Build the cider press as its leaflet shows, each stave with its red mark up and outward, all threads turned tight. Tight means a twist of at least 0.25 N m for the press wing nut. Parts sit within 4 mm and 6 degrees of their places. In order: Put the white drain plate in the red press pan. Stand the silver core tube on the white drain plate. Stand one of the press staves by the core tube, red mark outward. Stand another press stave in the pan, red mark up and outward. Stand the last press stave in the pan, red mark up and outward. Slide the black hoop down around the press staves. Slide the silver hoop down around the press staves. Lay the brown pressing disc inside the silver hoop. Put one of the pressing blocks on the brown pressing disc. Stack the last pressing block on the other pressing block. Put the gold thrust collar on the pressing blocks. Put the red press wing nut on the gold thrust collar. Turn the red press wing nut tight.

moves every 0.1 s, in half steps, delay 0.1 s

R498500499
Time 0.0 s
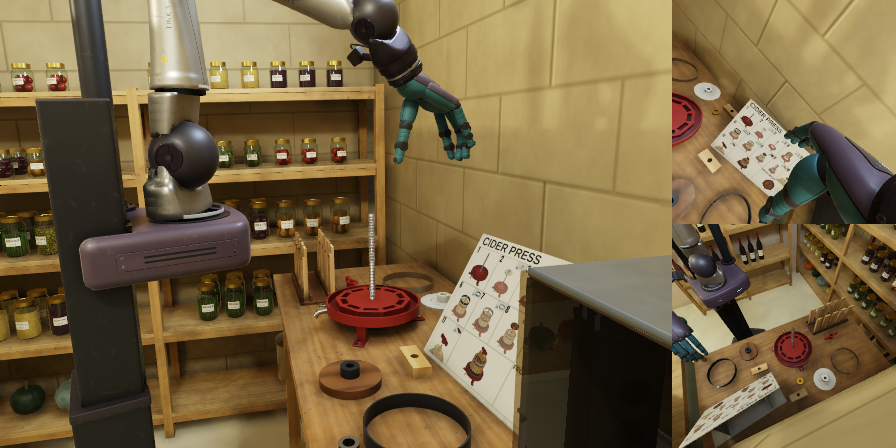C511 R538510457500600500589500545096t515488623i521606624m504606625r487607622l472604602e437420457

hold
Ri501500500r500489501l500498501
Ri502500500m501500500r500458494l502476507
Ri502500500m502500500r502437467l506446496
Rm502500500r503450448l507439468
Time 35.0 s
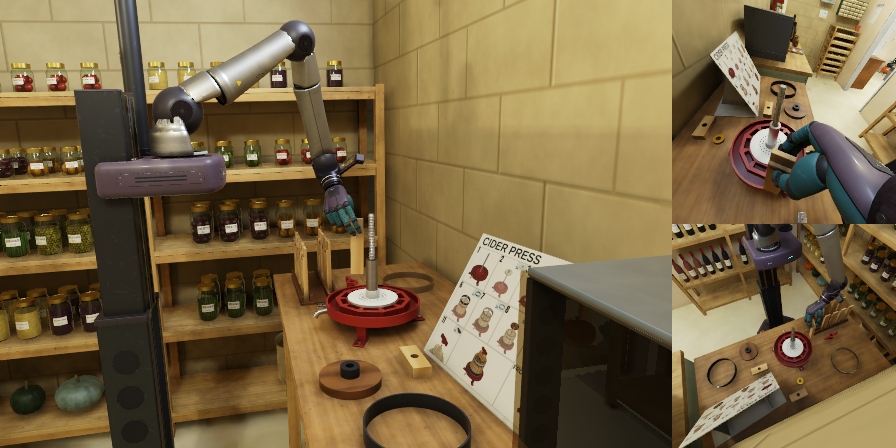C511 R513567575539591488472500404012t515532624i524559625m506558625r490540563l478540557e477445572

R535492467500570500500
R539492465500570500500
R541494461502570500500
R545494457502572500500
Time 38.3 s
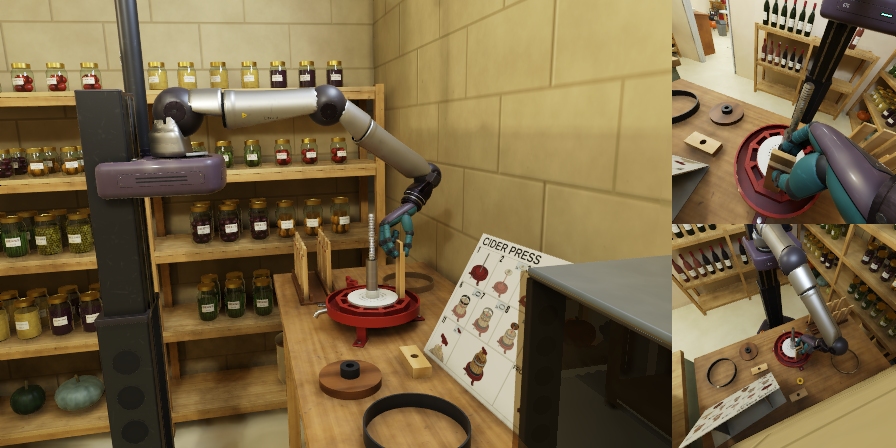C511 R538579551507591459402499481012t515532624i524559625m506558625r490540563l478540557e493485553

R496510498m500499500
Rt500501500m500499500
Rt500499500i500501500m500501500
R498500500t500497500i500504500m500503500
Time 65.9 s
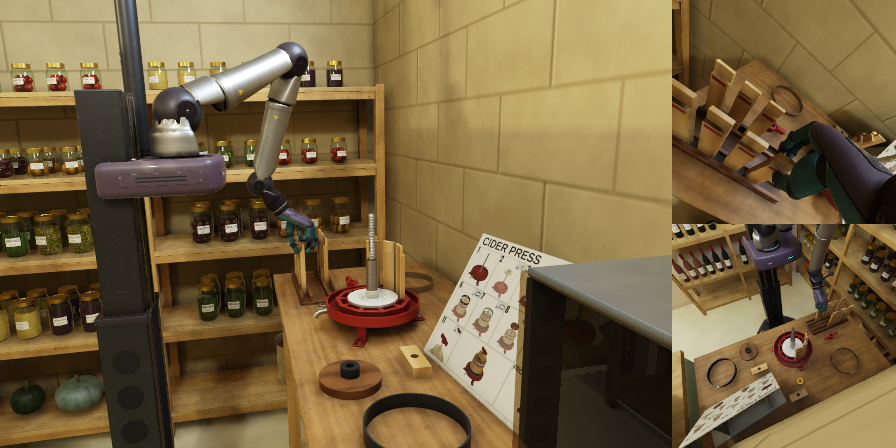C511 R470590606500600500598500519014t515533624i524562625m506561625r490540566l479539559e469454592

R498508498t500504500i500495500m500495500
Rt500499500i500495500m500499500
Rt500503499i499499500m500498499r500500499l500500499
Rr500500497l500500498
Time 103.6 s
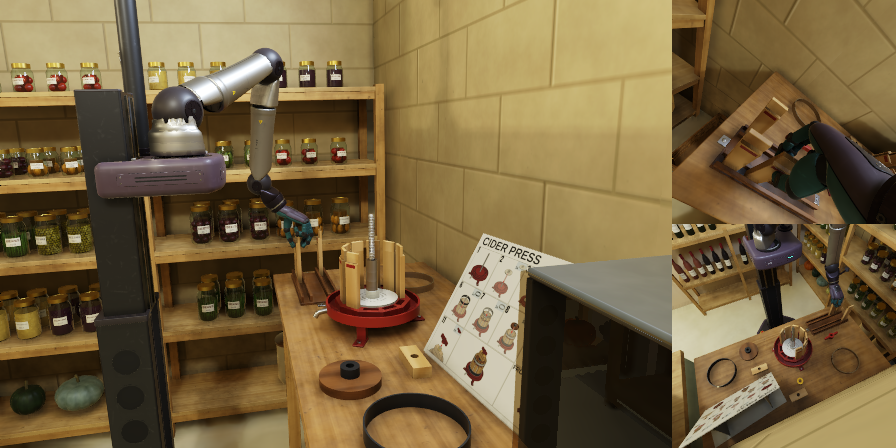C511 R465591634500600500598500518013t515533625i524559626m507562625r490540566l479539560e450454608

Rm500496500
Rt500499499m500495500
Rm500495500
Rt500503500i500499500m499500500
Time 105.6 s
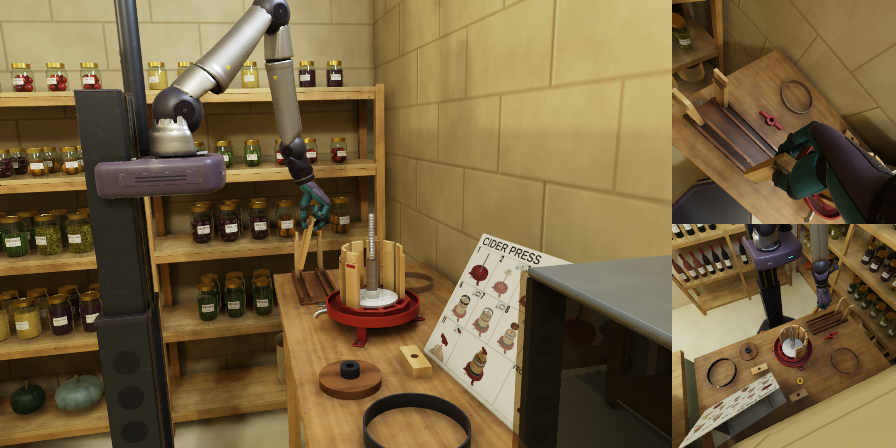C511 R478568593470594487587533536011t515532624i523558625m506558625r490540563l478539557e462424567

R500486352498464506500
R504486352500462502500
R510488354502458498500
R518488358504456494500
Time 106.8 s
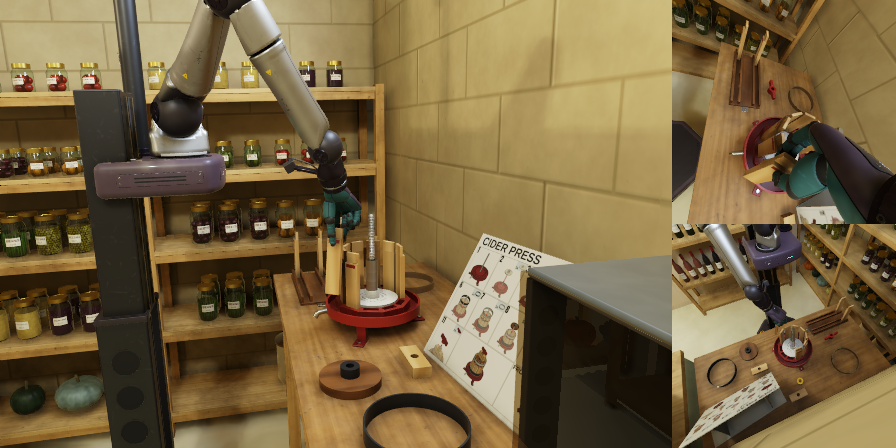C511 R502564528496599489531512594011t515532624i523558625m506558625r490540563l478539557e451442479

R587520476522466495500
R554526514
R525528537
R505530536
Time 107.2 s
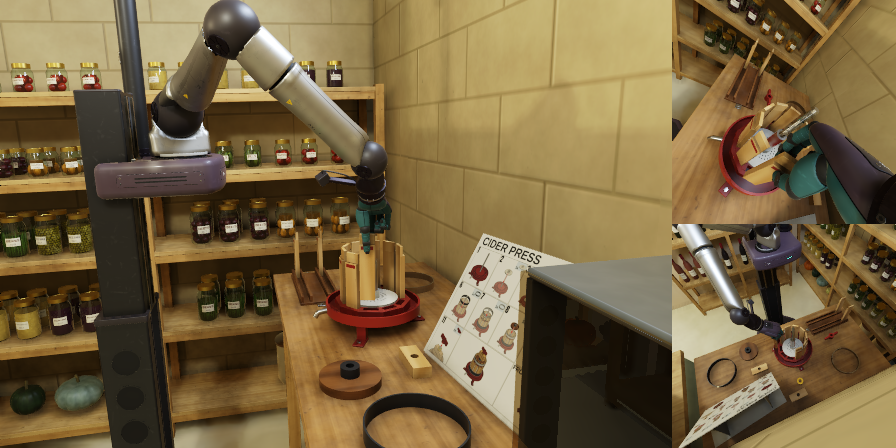C511 R517567525500600501513499599011t515532624i523558625m506558625r490540563l478539557e457457475

R499526520
R498516508
hold
hold
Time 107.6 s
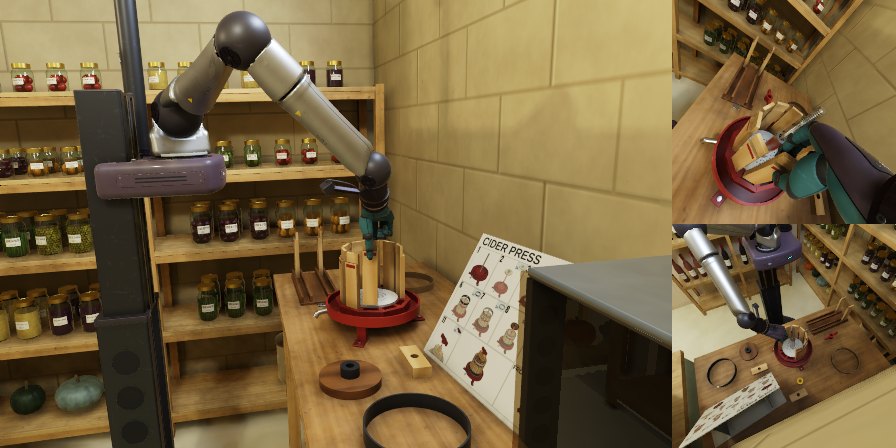C511 R517572528500600501513499599011t515532624i523558625m506558625r490540563l478539557e459459476

hold
hold
R498500502500498500500
R498502502500498498500
R498506502
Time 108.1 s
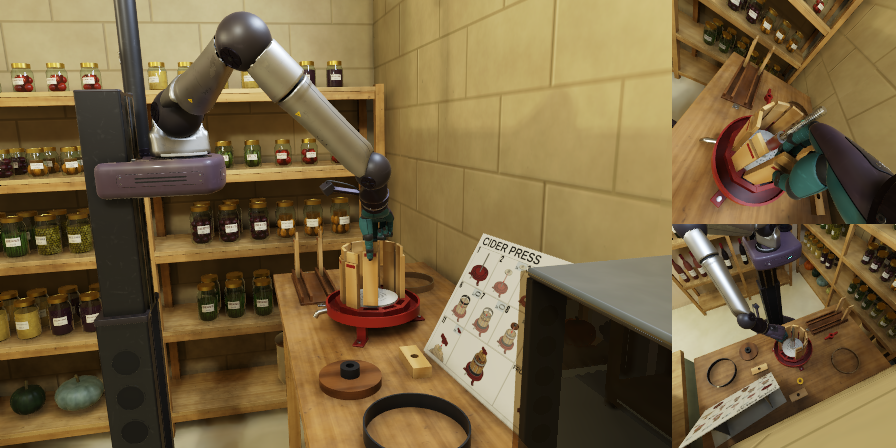C511 R517572528500600501512499599011t515532624i523558625m506558625r490540563l478539557e459459476

R498510502
R496512502
R496514502
R496518502
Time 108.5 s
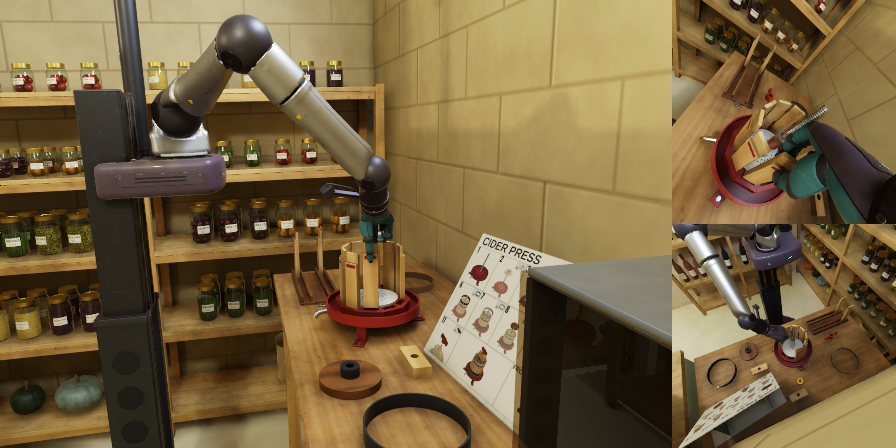C511 R517574529501600501512499599011t515532624i523558625m506558625r490540563l478539557e459461475

R498522500
R498518500
hold
hold
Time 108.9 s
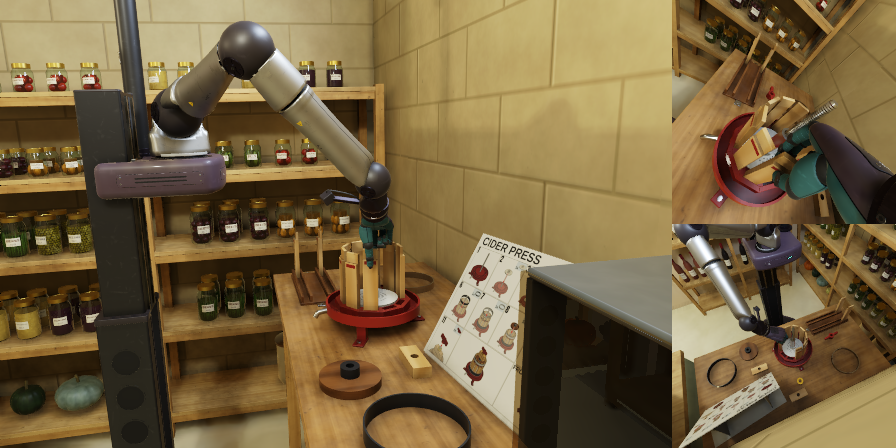C511 R517577528501600501512499599011t515532624i523558625m506558625r490540563l478539557e460464475

Rt501503500
hold
R498500502
R498506502
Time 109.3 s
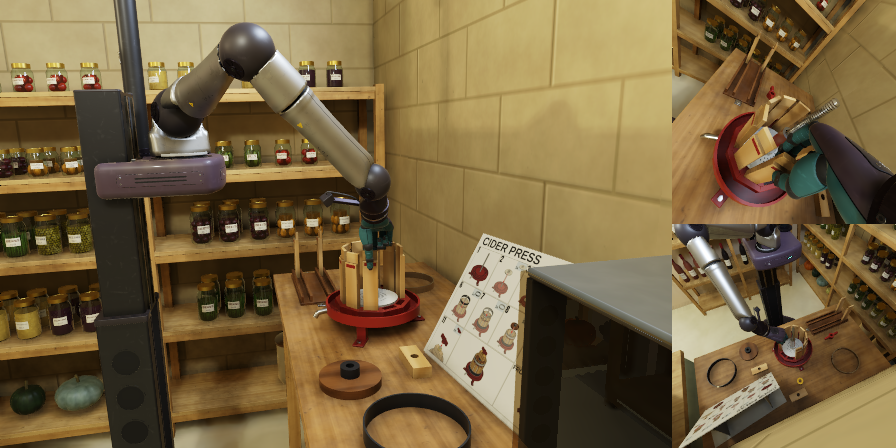C511 R517577528501600501512499599012t515532625i523558625m506558625r490540563l478539557e460464475

R498512502
R498514500
R498510500i500499500
Rt500501500m500499500
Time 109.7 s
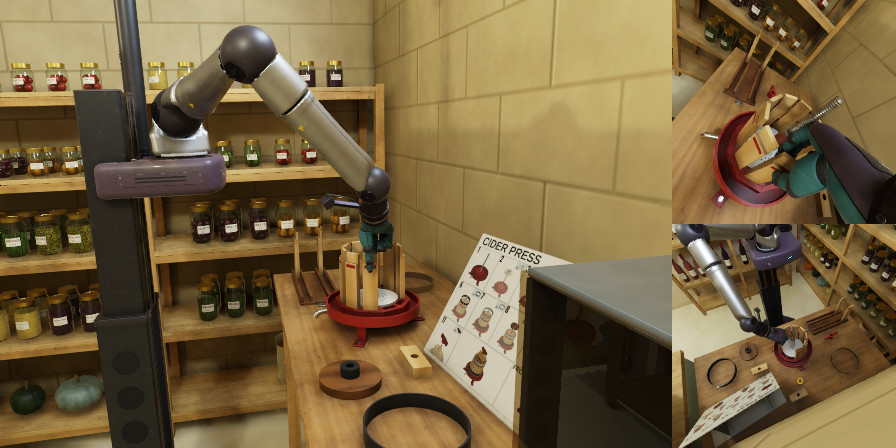C511 R517580528501600501512499599012t515532625i524558625m506558625r490540563l478539557e461465475

Rt500499500i500501500m500501500
Rt500497500i500503500m500504500
Rt500495500i500506500m500506500
Ri500506500m500507500r500500501l500500501
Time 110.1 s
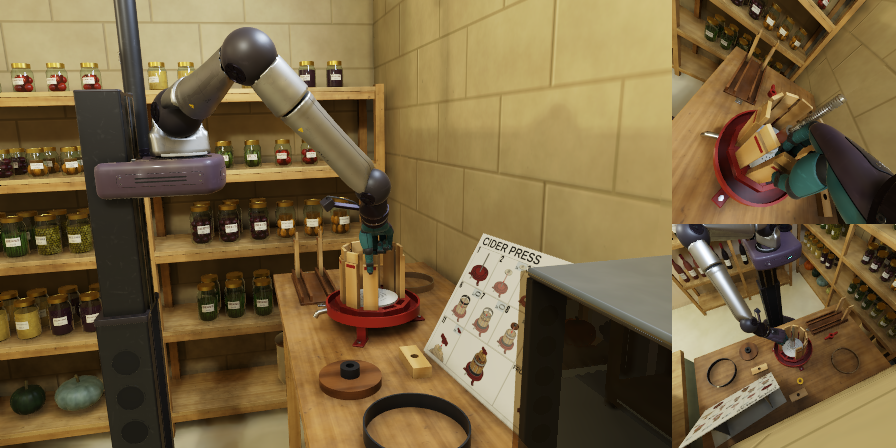C511 R517580528501600501512499599020t515528625i524563625m506563625r490540563l478539557e461466475

Rr500500502l500500502
Rt500500499i500502500
R498494502i500501500r500500502
R498474502l501500501
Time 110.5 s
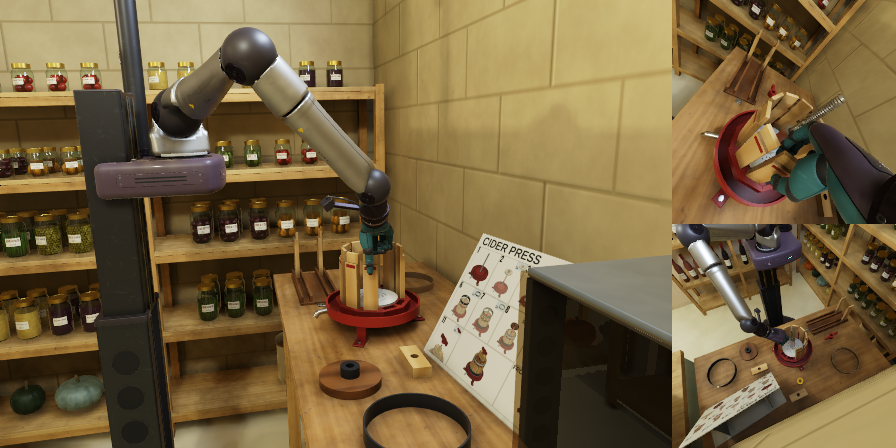C511 R517580529501600501512499599024t515527624i524566625m506566625r490540565l478539559e461466475

R498448502i500501500
R498422502
R496406504
R494388512
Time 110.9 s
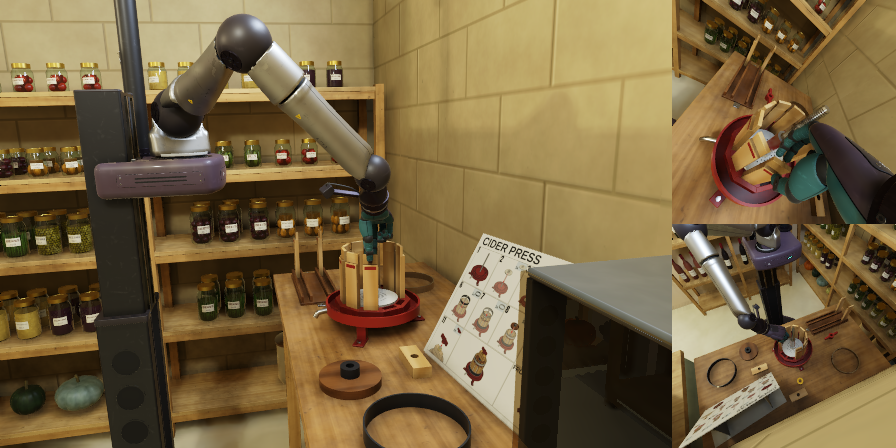C511 R517566529501600501512499599024t515527624i524567625m506567625r491540566l479539560e458457476

R491376524
R485378550500504502500
R476390577500506502500
R467414603500510500500
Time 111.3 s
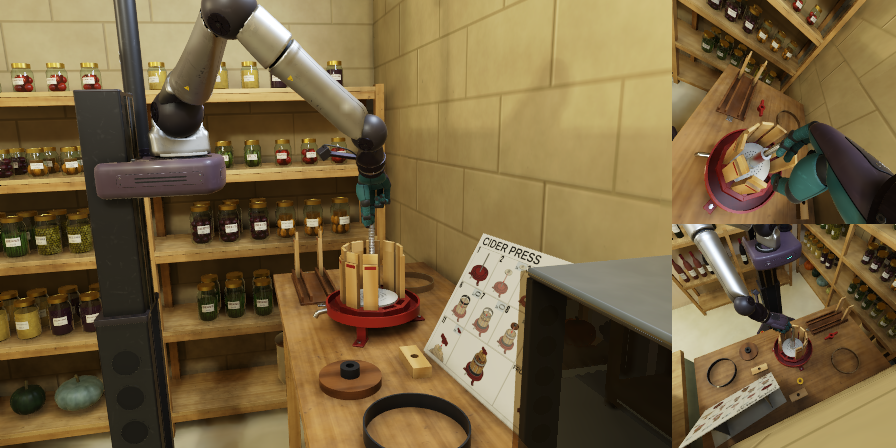C511 R515548536501600500514500599024t515527624i524567625m506567625r491540566l479539560e452441481

R463438621500514500500
R458464633500518500500
R458484637500522500500
R458500639500526500500
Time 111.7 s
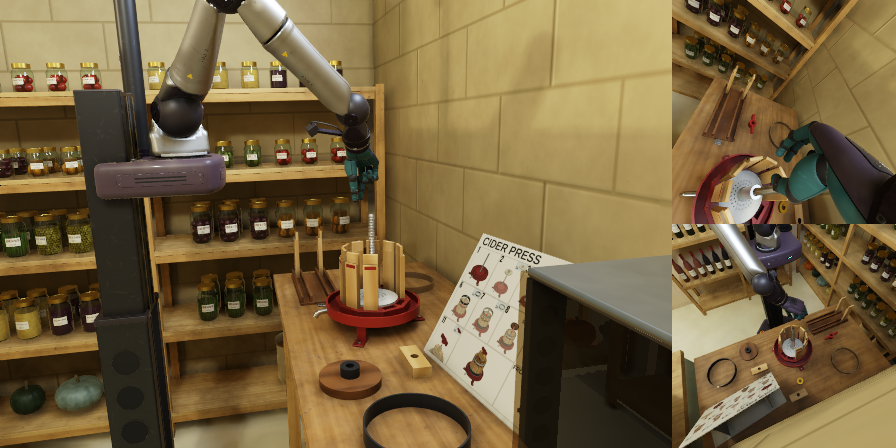C511 R509540558501600500524500597024t515527624i524567625m506567625r491540566l479539560e452430492

R458512637500528500500
R456522637502532500500
R456528635502534500500
R456534633500538498500
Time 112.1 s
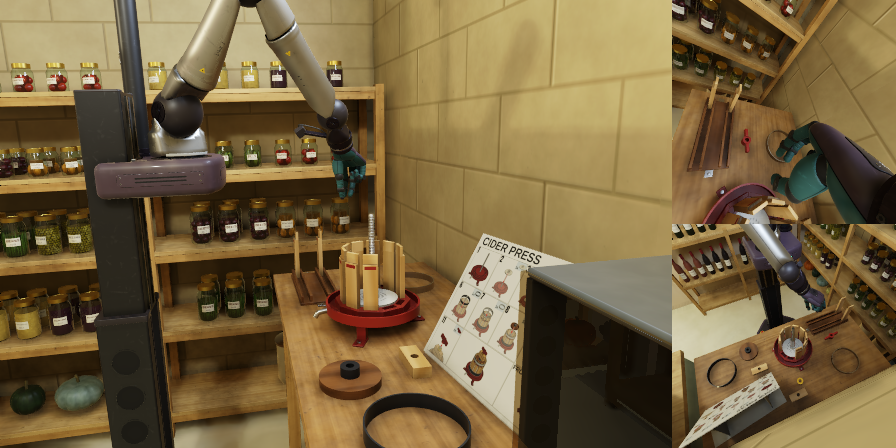C511 R502543582500600500541500591024t515527624i524567625m506567625r491540566l479539560e460425509

R458538633500540498500
R460542631500542498500e543500667
R460546631500544498500e535514671
R460550627500548500500
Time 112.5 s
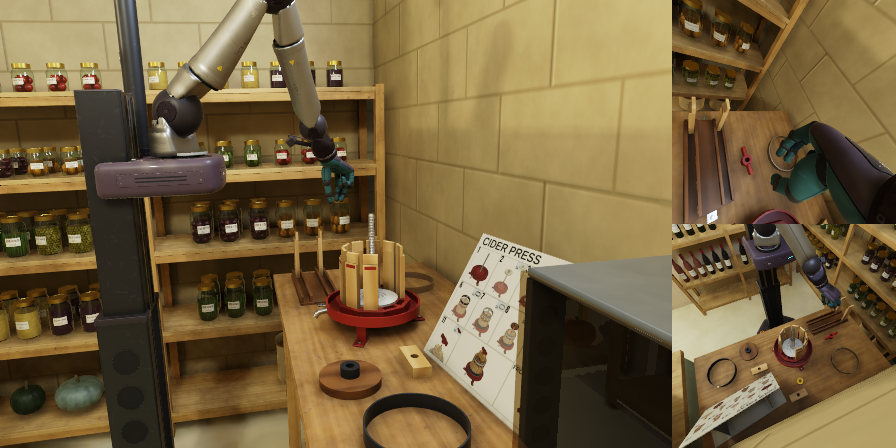C511 R495552608500600500565500576024t515527624i524567625m506567625r491540566l479539560e468424537

R460554627500550500500
R460558625500552500500
R460560625500554498500e501566664
R460564623500556498500e496580654
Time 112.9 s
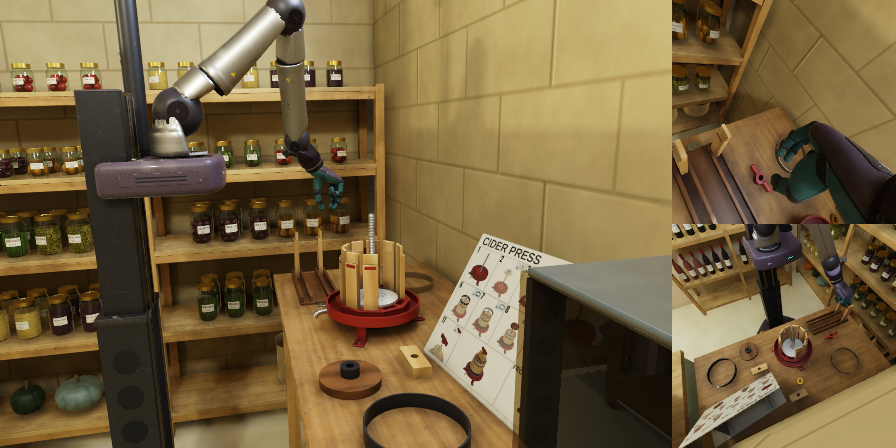C511 R489561628500600500583500555024t515527624i524567625m506567625r491540566l479539560e470432566

R461566619500558500500e490590642
R465568607498554500500e486596626
R469566589500546500500
R478556555500530500500
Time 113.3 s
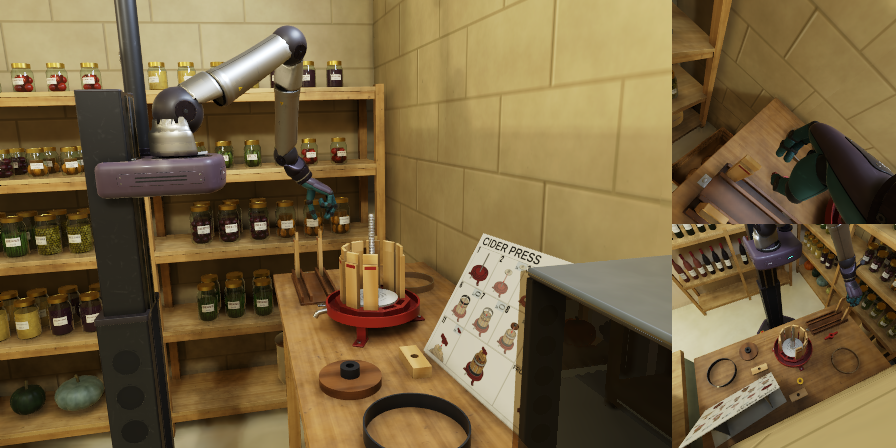C511 R483573648500600500597500525024t515527624i524567625m506567625r491540566l479539560e468448589

R487544526500516498500
R496524506
hold
hold
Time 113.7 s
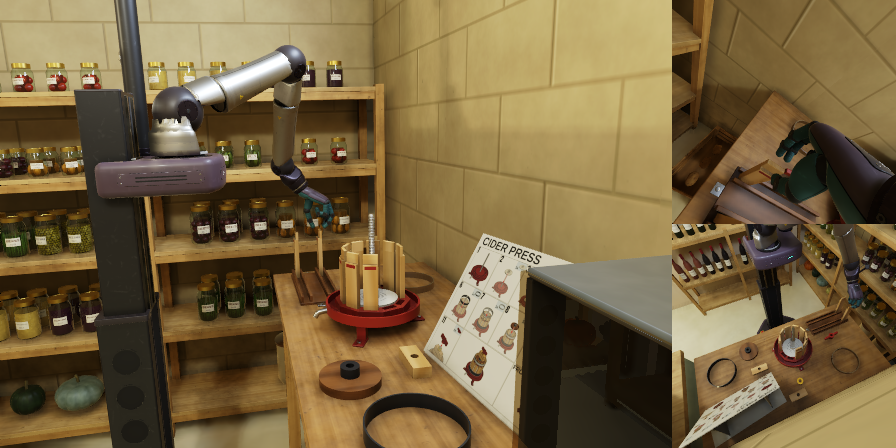C511 R482579651500600500598500518024t515527624i524567625m506567625r491540566l479539560e467454594

hold
hold
hold
R498498496
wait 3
R500516496
R500534496t500504500i500496500m500496500
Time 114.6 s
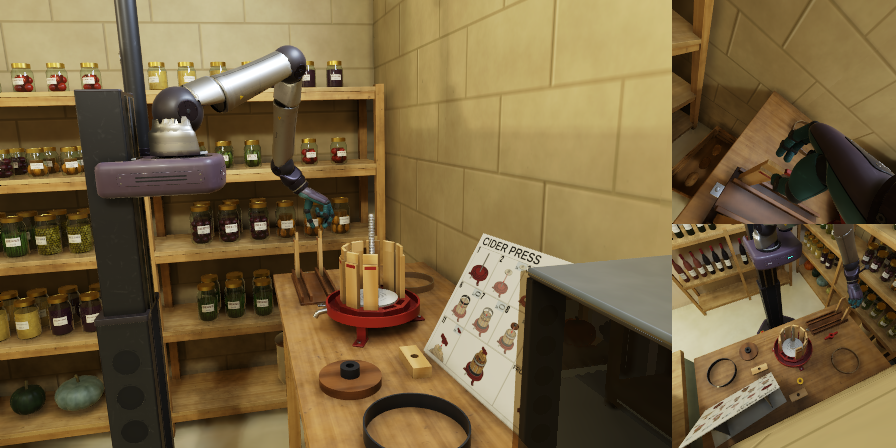C511 R482579651500600500598500518024t515527624i524567625m506567625r491540566l479539560e468455594

R498550496500498502500t500502500i500499500m500499500r500500499l500500499
R498552498t500503500i500497500m500497500r499500500l500499500
R498544498l500500499
R498534498t500503500i500496500m500496500r500500501l500500501
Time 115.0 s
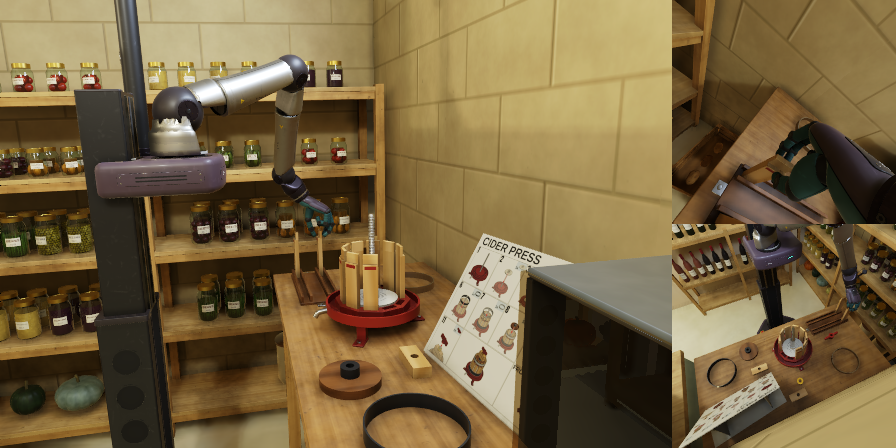C511 R482588651499600499598501519018t515530624i524564625m506563625r490540565l479539559e468462597

R500518498t500503500i500495500m500495500
R498508496t500503500i500495500m500495500
Rt500503500i500495500m500495500
Rt500499500i500498500m500499500
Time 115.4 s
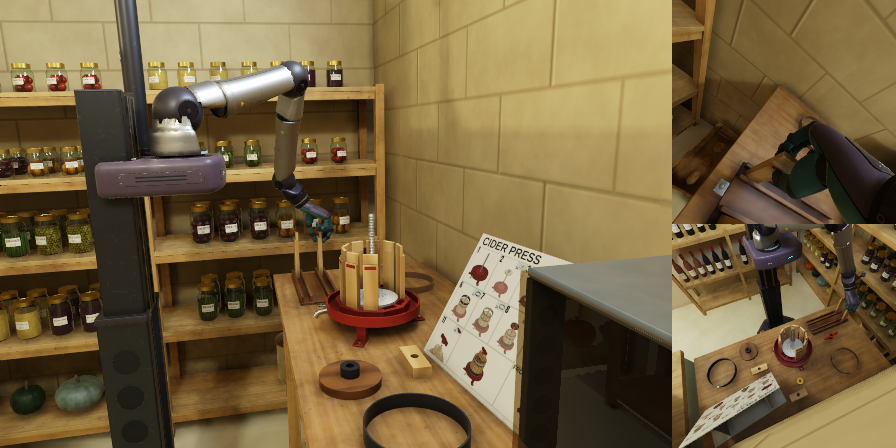C511 R482591651499600500598501519011t515532625i524558626m506558626r490540566l479539560e469464597

Rt500503499r500500499l500500499
R498494498m500500499r500501498l500500498
R500474498t500505499i500498499m500498499r500500497l500500497
R500450498r500500498
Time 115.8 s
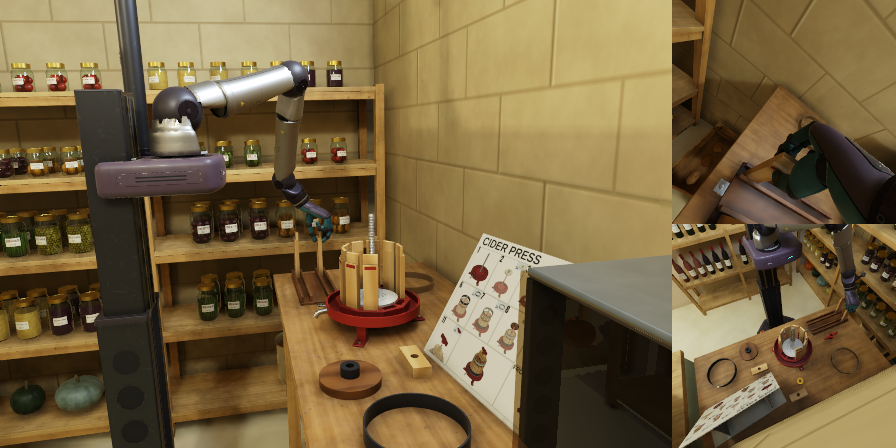C511 R482590651499600500598501519012t515532624i524559626m506559625r490540564l478539558e468463597

R498428496
R502418494
R525416479500490500500
R553420461500478500500
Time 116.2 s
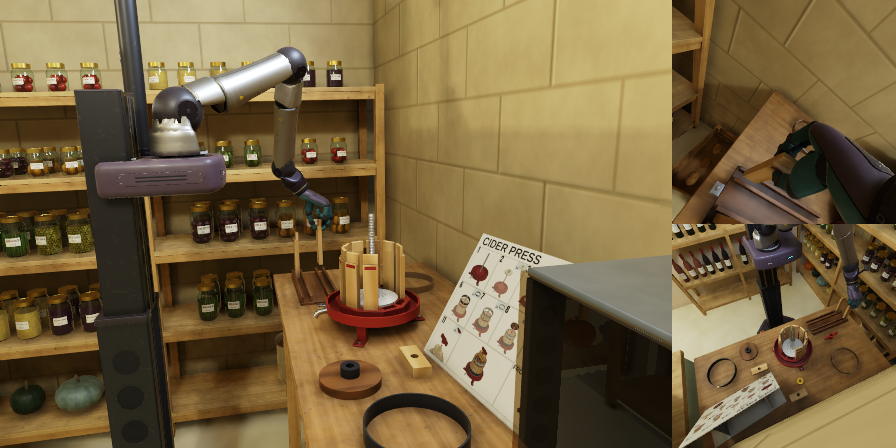C511 R483577650500600500598500520011t515532624i524558625m507559625r490540563l478539557e468452592

R580424438500466500500
R592428425502460500500
R596430415502456500500
R597432411500454500500
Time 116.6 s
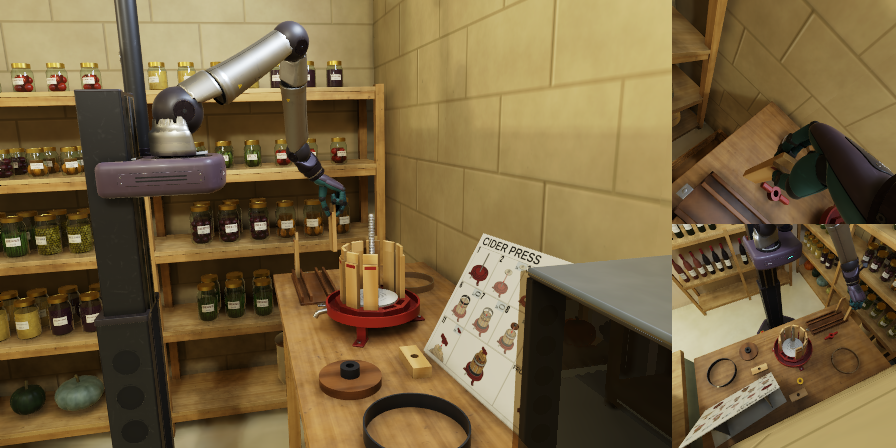C511 R499564639500600500591500541011t515532624i524558625m507559625r490540563l478539557e471439575

R595434405500452500500
R589434400500450500500
R585436392500448500500
R579438388500448500500
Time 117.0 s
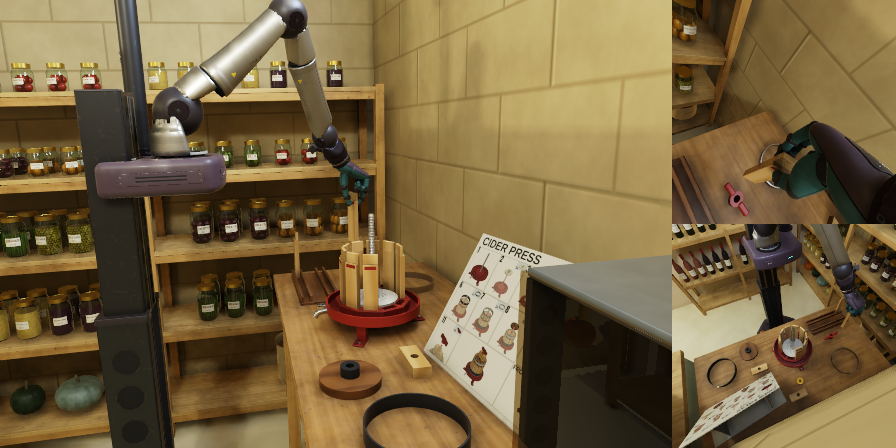C511 R515553622500600500574500567011t515532624i524558625m507559625r490540563l478539557e470429557

R573440382502446500500
R568442378502446500500e497486406
R562446372502446500500
R554450369500444500500
